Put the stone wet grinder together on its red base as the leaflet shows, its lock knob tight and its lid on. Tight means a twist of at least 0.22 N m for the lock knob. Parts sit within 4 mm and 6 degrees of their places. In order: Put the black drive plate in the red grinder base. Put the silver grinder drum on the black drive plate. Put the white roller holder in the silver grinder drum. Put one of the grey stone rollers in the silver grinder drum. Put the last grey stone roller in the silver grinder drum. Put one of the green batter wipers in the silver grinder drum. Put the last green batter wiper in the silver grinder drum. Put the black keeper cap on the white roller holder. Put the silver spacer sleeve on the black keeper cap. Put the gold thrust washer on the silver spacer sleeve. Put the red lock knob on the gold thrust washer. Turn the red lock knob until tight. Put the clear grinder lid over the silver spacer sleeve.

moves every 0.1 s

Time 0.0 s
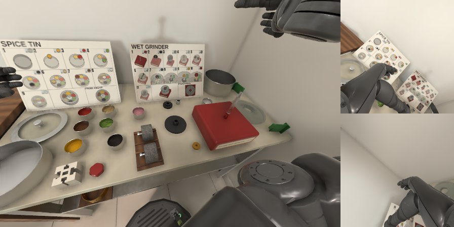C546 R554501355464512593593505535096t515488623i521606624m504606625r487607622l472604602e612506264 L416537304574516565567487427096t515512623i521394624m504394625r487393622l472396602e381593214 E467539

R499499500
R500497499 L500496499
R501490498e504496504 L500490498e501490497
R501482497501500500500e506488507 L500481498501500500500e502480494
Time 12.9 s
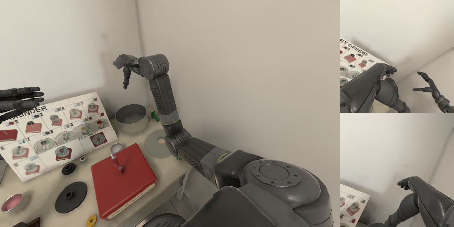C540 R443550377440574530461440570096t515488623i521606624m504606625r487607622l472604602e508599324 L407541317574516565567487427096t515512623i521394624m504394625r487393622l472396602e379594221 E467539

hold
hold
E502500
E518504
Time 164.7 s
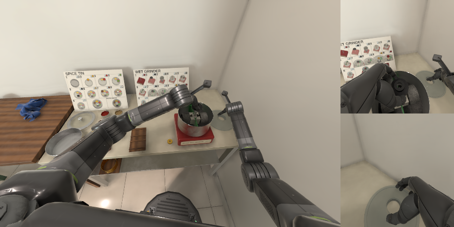C547 R591643389481589542592501540076t515501625i524592626m506592626r490540566l478539560e576613280 L532603365554584508515500401032t515486625i514422625m506455563r490457556l478458551e437591316 E507547

L499499499
hold
hold
L498506499500500499500
L498513499501500497500
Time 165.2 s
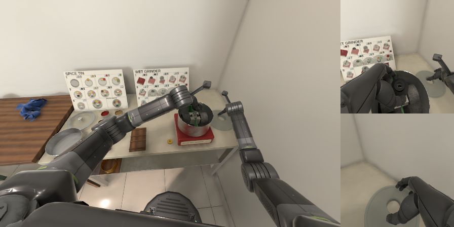C547 R591643389481589542592501540076t515501625i524592626m506592626r490540566l478539560e575613280 L532605364554584508515500401032t515486625i514422625m506455563r490457556l478458551e437592316 E507547

L497517500
L498514499
L499510499
L500508499
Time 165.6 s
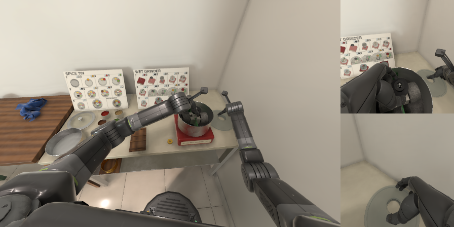C547 R591643389481589542592501540076t515501625i524592626m506592626r490540566l478539560e576613280 L532611365556582509515501401032t515486625i514422625m506455563r490457556l478458551e436596313 E507547

hold
L499501499
hold
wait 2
L499507499
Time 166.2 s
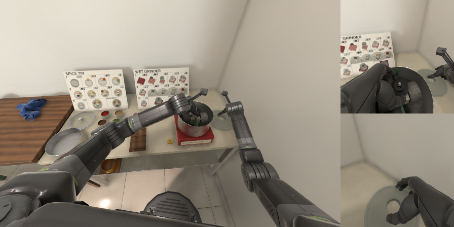C547 R591643389481589542592501540076t515501625i524592626m506592626r490540566l478539560e576613280 L532612365556582509515501401032t515486625i514422625m506455563r490457556l478458551e436596313 E507547

L499515499500500501500e498503498
L499520499
L499517499
L499513499
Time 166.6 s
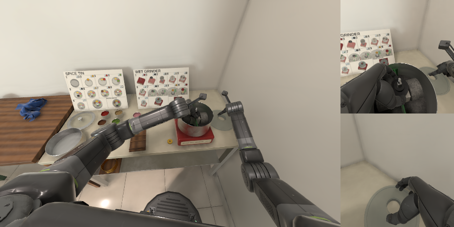C547 R591643389481589542592501540076t515501625i524592626m506592626r490540566l478539560e576613280 L532619365555583509515501401032t515486625i514422625m506455563r490457556l478458551e435598312 E507547

L499509499
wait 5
Lt500491499i501510499
Lt500501500i500501500
Li500499500
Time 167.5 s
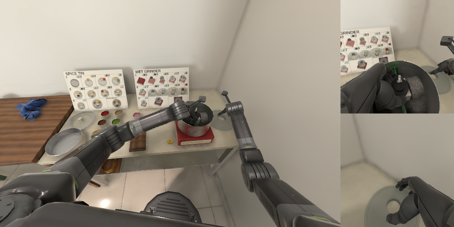C547 R591643389481589542592501540076t515501625i524592626m506592626r490540566l478539560e576613280 L532621365555583509515501401033t515487625i514422626m506455563r490457556l478458551e435599311 E507547

Lt500501500i500498500
Lt500501500i500498500
Lt500503500i500498500
Lt500507500i500493500m500501504r500502504l500502503
Lt500506500m500502507r500501504l500501503
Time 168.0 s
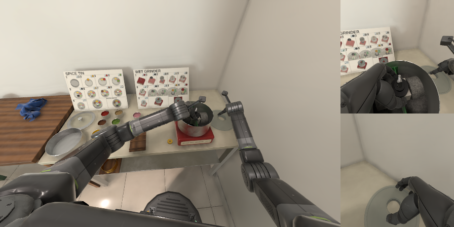C547 R591643389481589542592501540076t515501625i524592626m506592626r490540566l478539560e576613280 L532621365555583509515501401041t515492625i514416626m506456565r490458558l478459552e435599311 E507547

Lt500503500i501495500m500502508r500502507l501502506
Lm500500506l501500504
Lm500499504r500500504l500500503
Lm500499503r500500502l500500502
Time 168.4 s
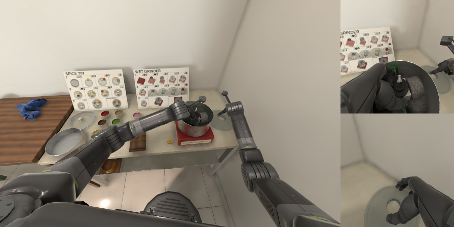C547 R591643389481589542592501540076t515501625i524592626m506592626r490540566l478539560e576613280 L532621365555583509515501401044t515494625i515413626m506457573r490459564l478460557e435599311 E507547

L495493499r500500502
L490485498
L482473497r500500502l500500501
L476463496e480485507
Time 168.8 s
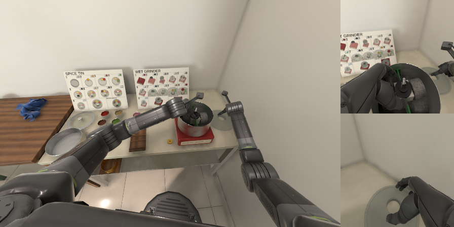C547 R591643389481589542592501540076t515501625i524592626m506592626r490540566l478539560e576613280 L527614364555583509515501401044t515494625i515413626m506456574r490459566l478460558e432598311 E507547

L474459495
L477464496l501501501
L484475496
L492488498
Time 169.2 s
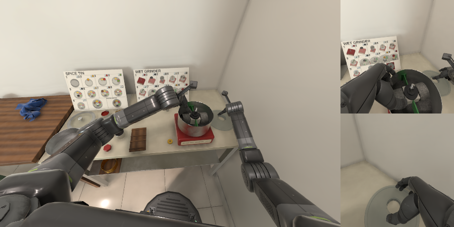C547 R592643389481589542592501540076t515501625i524592626m506592626r490540566l478539560e576613280 L519602363555583509515501401044t515494625i515413626m506456574r490459566l479461560e426592314 E507547

hold
hold
L494500508500498500500t500499500i500502500
L489502517500495500500t500493500i500507500
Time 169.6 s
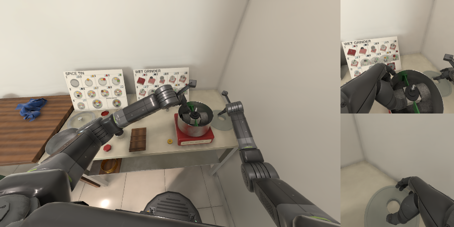C547 R591643389481589542592501540076t515501625i524592626m506592626r490540566l478539560e576613280 L518602365555583510517501401043t515493625i515414626m506456574r490459566l479461560e425592314 E507547

L482505529500491500500t500489500i500511500
L478507536500488500500t500490500i500511500
L474511542500486500500t500492500i500505500e499496502
L474514543500485500500t500498500i500503500
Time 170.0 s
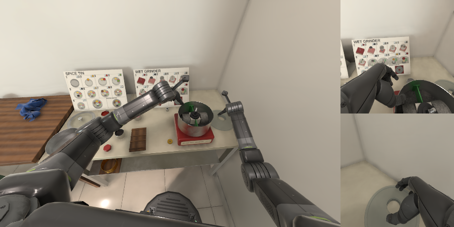C547 R591643389481589542592501540076t515501625i524592626m506592626r490540566l478539560e576613280 L509606380553583518532500405027t515482625i515424626m506456574r490459566l479461560e424591314 E507547

L474517543500485500500t500498500
L476521541500484500500t500498499i500506499r500500499
L476526539500483500500t500499500i500501500r500501500
L478531536500483501500
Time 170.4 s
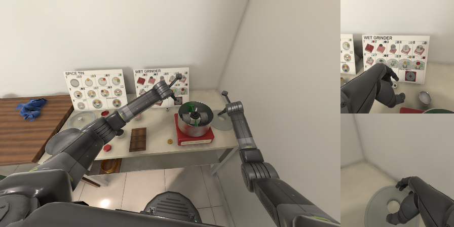C547 R591643389481589542592500540076t515501625i524592626m506592626r490540566l478539560e576613280 L500616397547583528552499415024t515480624i515427625m506456574r490460566l479461560e427592314 E507547

L481536532500484501500e519504501
L484541529501484500500e523504501
L486546524501483500500e527506499
L489548518500484500500e532506498
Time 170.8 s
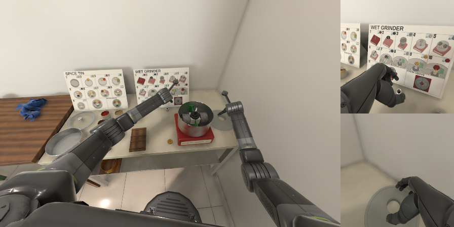C547 R591643389481589542592500540076t515501625i524592626m506592626r490540566l478539560e576613280 L494630408541584537567500426025t515481625i515426626m506456574r490460566l479461560e436594314 E507547

L492546513500486500500e534505498
L495540510500488500500e534502498
L496532506500491501500e530499499
L498521503500494501500
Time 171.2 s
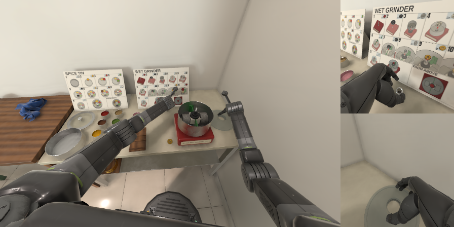C547 R591643389481589542592501540076t515501625i524592626m506592626r490540566l478539560e576613279 L490648413533584543579500439025t515481625i515426626m506456574r490460566l479461560e448595314 E507547

L498509501
hold
L499499498
hold
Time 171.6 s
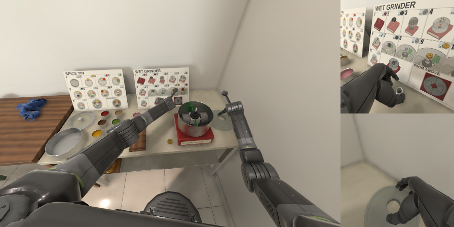C547 R591643389481589542592501540076t515501625i524592626m506592626r490540566l478539560e576613279 L490649414532584543580500440025t515481625i515426626m506456574r490460566l479461560e451594313 E507547

hold
L499499499
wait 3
L499510499
L499520499
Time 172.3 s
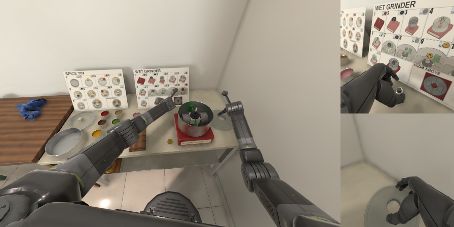C547 R591643389481589542592501540076t515501625i524592626m506592626r490540566l478539560e576613280 L490650414532584543580500440025t515481625i515426626m506456574r490460566l479461560e451594313 E507547

L500525498501500499500
L500519498
L499511498
hold
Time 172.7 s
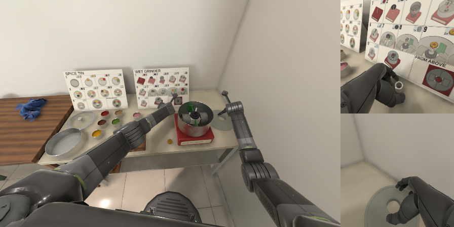C547 R591643389481589542592501540076t515501625i524592626m506592626r490540566l478539560e576613279 L491659414533584544580500440025t515481625i515426626m506456574r490460566l479461560e457595312 E507547

hold
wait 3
L498499499
hold
hold
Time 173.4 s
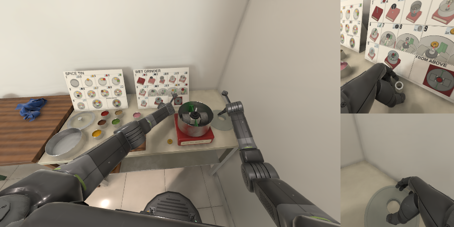C547 R591643389481589542592501540076t515501625i524592626m506592626r490540566l478539560e576613280 L490659414533584544580500440025t515481625i515426626m506456574r490460566l479461560e457595312 E507547

hold
Lt500494500i500506500
hold
Li500506500
Lt500495500i500506500
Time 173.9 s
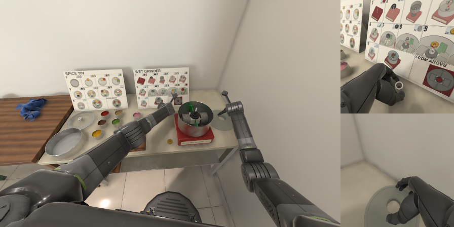C547 R591643389481589542592501540076t515501625i524592626m506592626r490540566l478539560e576613280 L490659414533584544580500440016t515475625i516432626m506456574r490460566l479461560e457595312 E507547

Lt500495500i500506500
Lt500495500i500506500
Lt500495500i500505500
Lt500495498i500506498r500500499
Lt501489497i502512496m500500497r500500497l500500498
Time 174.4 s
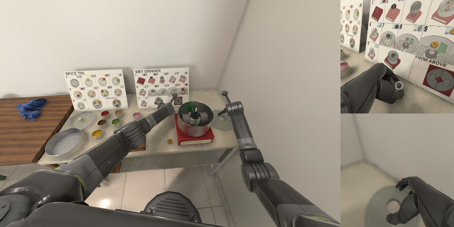C547 R591643389481589542592501540076t515501625i524592626m506592626r490540566l478539560e576613280 L490659414533584544580500440011t515472625i515436626m506456574r490460566l479461560e457595312 E507547

Lt501483494i503518493
L499492498t502482495m500500497r500500497l501500497
L500481498t502481494i503517494m500500497r500500497
L501468496500502500500m500500497r500500497l501499497e475499506
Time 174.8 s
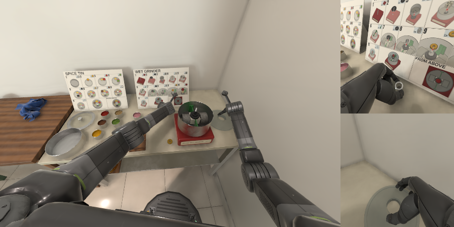C547 R591643389481589542592501540076t515501625i524592626m506592626r490540566l478539560e575613279 L490657414533584544580500440009t515471624i516438625m506456571r490460563l479461557e454595312 E507547

L504457493500506500500m500500497r500500497
L506448489500510500500t502482495m500500497r500500497l500500498
L509444486500512500500m500500497r500500497l500500498
L511443485500514500500e471489506
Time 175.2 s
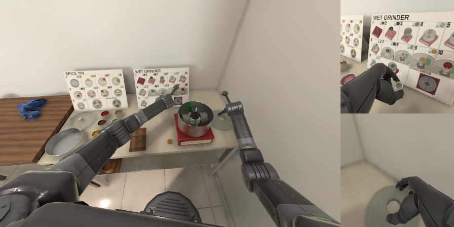C547 R591643389481589542592501540076t515501625i524592626m506592626r490540566l478539560e576613279 L493638410537584540573500432009t515471624i517438625m506456567r490460559l479460554e441595314 E507547

L513442484500514500500m500500497r500499498l500499498e476485507
L515444481500515500500e480485507
L519448477499516500500e485487506
L523453472499516500500m500499498r499499499l500499499e490488505
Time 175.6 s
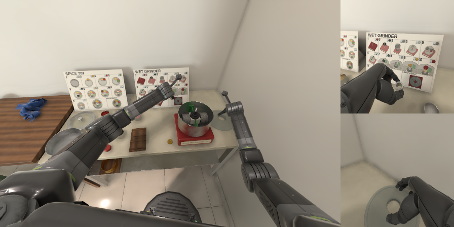C547 R591643389481589542592501540076t515501625i524592626m506592626r490540566l478539560e576613279 L499617403544584532559500419009t515471624i517438625m507456564r490460557l479459552e432589316 E507547

L528459467500516500500e494490504
L532468462500516500500e498494502
L535478459500516500500t503482494r500498499e503497502
L537484457500516499500
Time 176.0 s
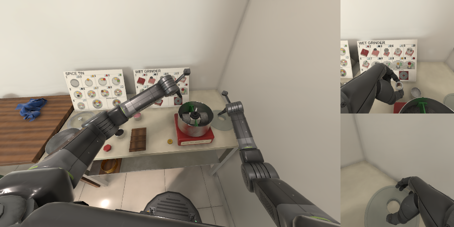C547 R591643389481589542592501540076t515501625i524592626m506592626r490540566l478539560e576613280 L512604388550584522540500408010t515471624i517438625m506455562r490459556l478458551e431587317 E507547

L538489456500515499500
L536492457499513500500
L534493459499512500500
L528496467500510500500
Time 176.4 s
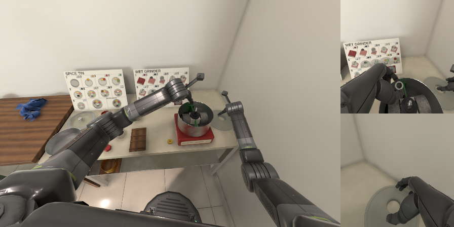C547 R591643389481589542592501540076t515501625i524592626m506592626r490540566l478539560e576613280 L526601371553584512522500403010t516471624i517438625m507455562r490457556l478458551e435588317 E507547

L519500477500508500500e507501500
L510501486e503499501
hold
hold
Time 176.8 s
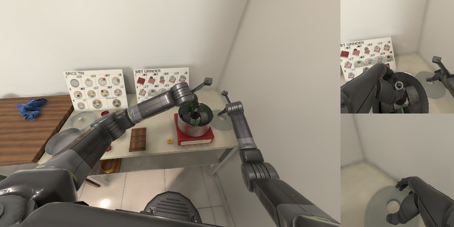C547 R591643389481589542592501540076t515501625i524592626m506592626r490540566l478539560e576613280 L532601365554584508515500401010t516471624i517438625m507455562r490457556l478458551e437588317 E507547

L499499499
hold
L499499499
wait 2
L499506500499500500500
L499513500
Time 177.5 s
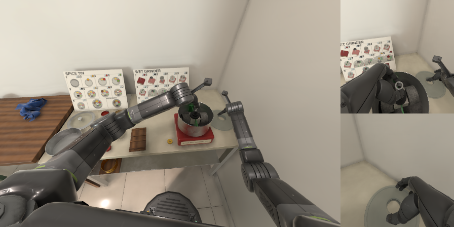C547 R591643389481589542592501540076t515501625i524592626m506592626r490540566l478539560e576613280 L532603365554584508515499401010t516471624i517438625m507455562r490457556l478458551e437589317 E507547

L499518499499500501500
L499516499
L499512499
L499508499
